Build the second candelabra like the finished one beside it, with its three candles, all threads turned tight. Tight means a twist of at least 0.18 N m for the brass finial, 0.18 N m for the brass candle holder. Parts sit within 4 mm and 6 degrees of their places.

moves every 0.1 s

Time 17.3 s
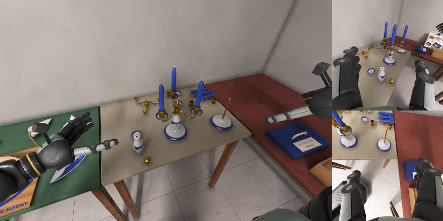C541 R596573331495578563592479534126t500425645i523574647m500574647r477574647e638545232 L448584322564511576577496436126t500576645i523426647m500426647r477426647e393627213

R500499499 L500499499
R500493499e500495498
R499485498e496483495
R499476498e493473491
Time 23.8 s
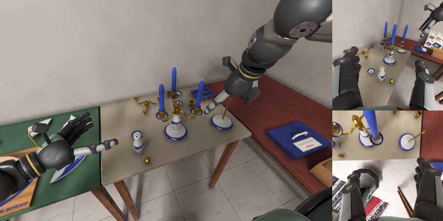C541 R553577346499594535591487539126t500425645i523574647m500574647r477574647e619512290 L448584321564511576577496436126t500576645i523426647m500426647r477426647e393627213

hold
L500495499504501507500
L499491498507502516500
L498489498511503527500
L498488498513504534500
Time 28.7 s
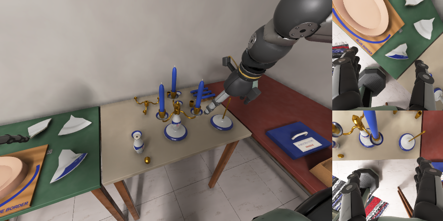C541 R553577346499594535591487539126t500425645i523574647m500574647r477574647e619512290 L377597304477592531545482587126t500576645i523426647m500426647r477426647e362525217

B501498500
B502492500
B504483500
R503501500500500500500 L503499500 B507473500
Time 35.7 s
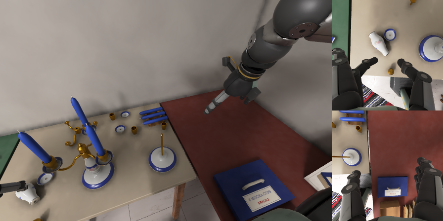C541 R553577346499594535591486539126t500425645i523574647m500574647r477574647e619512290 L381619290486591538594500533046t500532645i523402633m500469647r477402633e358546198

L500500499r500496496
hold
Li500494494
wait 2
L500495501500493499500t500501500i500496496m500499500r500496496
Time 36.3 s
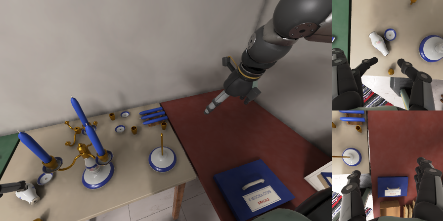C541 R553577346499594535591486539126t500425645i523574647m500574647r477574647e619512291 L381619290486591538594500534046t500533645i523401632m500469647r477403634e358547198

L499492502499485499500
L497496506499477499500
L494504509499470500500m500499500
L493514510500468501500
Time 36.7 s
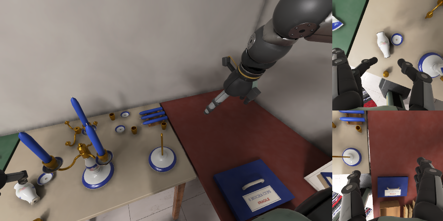C541 R553577346499594535591486539126t500425645i523574647m500574647r477574647e619512291 L378619293474592529575500567047t500533645i523402633m500468647r477403634e358539210

L494521509501470501500i500496496r500496497e507483548
L496525504501478501500
L498525501501488501500
L500521499501494501500r500496496
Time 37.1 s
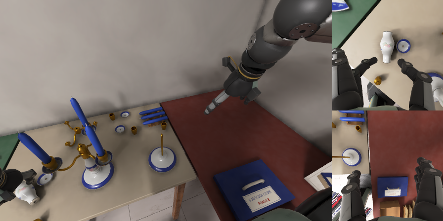C541 R553577346499594535591486539126t500425645i523574647m500574647r477574647e619512290 L377630295466592522553500585047t500533645i523402633m500468647r477401632e360535226

L500514499501497500500i500496496
L501509499500498500500r500496497
L501506499
hold
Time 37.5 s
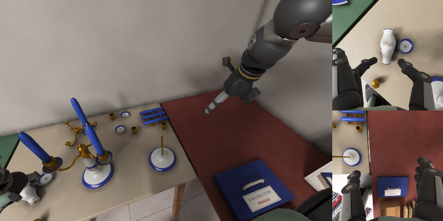C541 R553577346499594535591486539126t500425645i523574647m500574647r477574647e619512290 L377634295465591521551500586047t500533645i523402633m500468647r477398630e360537229

Li500494494r500499499
hold
Li500496496
Li500496496
hold
L500501499i500496496
L500509499
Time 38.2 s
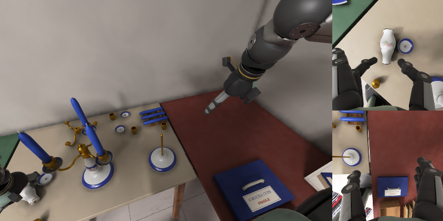C541 R553577346499594535591486539126t500425645i523574647m500574647r477574647e619512290 L377634295465591521551500586047t500533645i523402633m500468647r477398629e360537229

L499518499
L499522499
L500522499i500496496
L500517499
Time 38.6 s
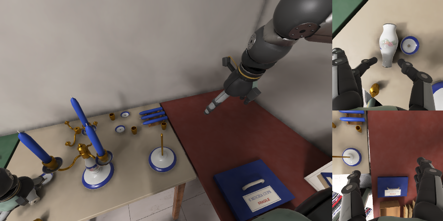C541 R553577346499594535591486539126t500425645i523574647m500574647r477574647e619512290 L376643295465591521551500586047t500533645i523402633m500468647r477398629e360541231

L500513498
L500509498e499509501
L500505499i500496496e499509500
L500502499e499506499
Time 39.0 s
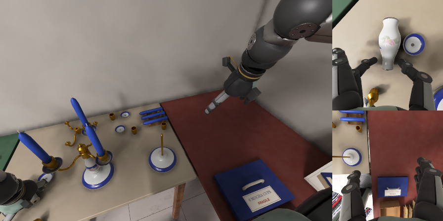C541 R553577346499594535591486539126t500425645i523574647m500574647r477574647e619512290 L376647295465591521551500586047t500533645i523402633m500468647r477398629e360545232

hold
hold
Lt500498500i500495496m500502500
Lt500495500m500505500
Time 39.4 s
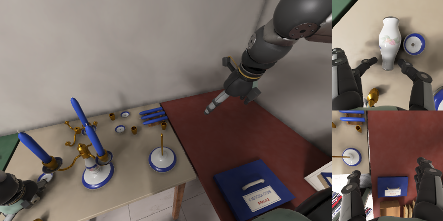C541 R553577346499594535591486539126t500425645i523574647m500574647r477574647e619512290 L376648295465591521551500586046t500533645i523401633m500469647r477398629e360545231

Lt500491500m500509500
Lt500489500m500511500
Lt500488500m500512500
Lt500497500m500504499
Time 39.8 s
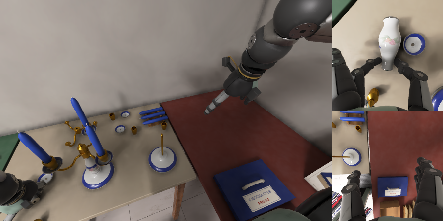C541 R553577346499594535591486539126t500425645i523574647m500574647r477574647e619512290 L376648295465591521551500586026t500523645i523398630m500479647r477398629e360545231

Lt500493498i500501501m500510496r500504503
Lt500489496i500504504m500517493r500506505
Lt500487495i500508506m500519492r500506505
Li500508506m500519493r500506505
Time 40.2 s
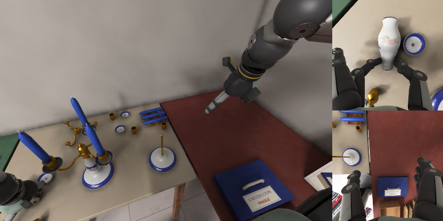C541 R553577346499594535591486539126t500425645i523574647m500574647r477574647e619512290 L376648295465591521551500586024t500522645i523404635m500480646r477403634e360545231

Li500506505r500506505
Li500507504r500507505
Lt500488496i500507504r500507504
L500498500i500506504r500505503
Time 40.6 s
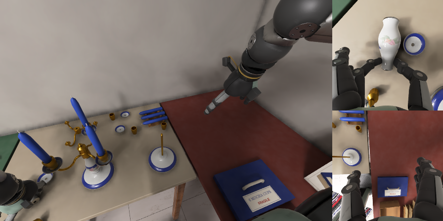C541 R553577346499594535591486539126t500425645i523574647m500574647r477574647e619512290 L376648295465591521551500586023t500522645i523412640m500481646r477412640e360545231

L499491500i500507504r500506503
L498484501i500507504r500507504
L497480501i500504502
L497479501i500503501r500506503
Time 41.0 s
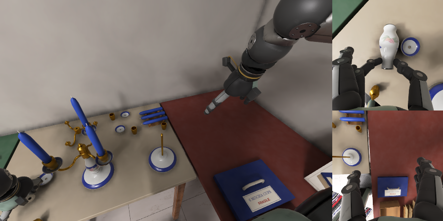C541 R553577346499594535591486539126t500425645i523574647m500574647r477574647e619512290 L375641295465591521551500586023t500522645i523418644m500481646r477418643e359543229

L496479502
L494480503i500503501
L492482504
L491482505
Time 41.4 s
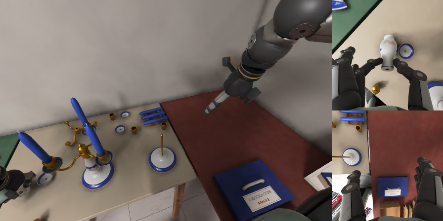C541 R553577346499594535591486539126t500425645i523574647m500574647r477574647e619512290 L372633297465592521551500586022t500521644i523421644m500482646r477421645e359541227

L490484505
L489485506
L488486507
L488487507t500487496i500501501m500517494r500502500
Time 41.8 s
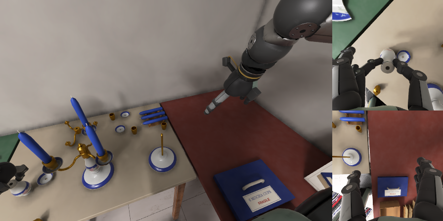C541 R553577346499594535591486539126t500425645i523574647m500574647r477574647e619512290 L367628300466592521551500586021t500521644i523421645m500482646r477421645e359539225

L490489506e501494500
L492490504
L496492502
L498494500
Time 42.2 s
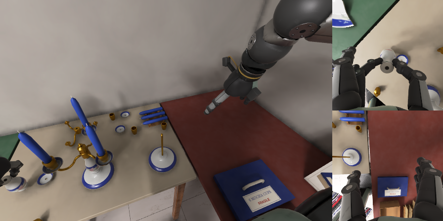C541 R553577346499594535591486539126t500425645i523574647m500574647r477574647e619512290 L364624302465591521551500586020t500520644i523422645m500482646r477423645e359538224

L500496500
hold
hold
hold
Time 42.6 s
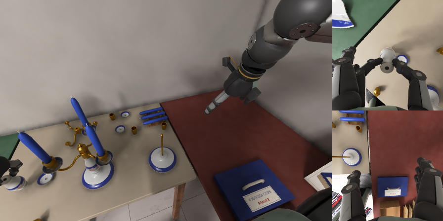C541 R553577346499594535591486539126t500425645i523574647m500574647r477574647e619512290 L364624302465591521551500586020t500520644i523422645m500482646r477423645e360537224

L500500499499500498500
L499501499498500495500
L498501499497500494500
L498501499496500494500
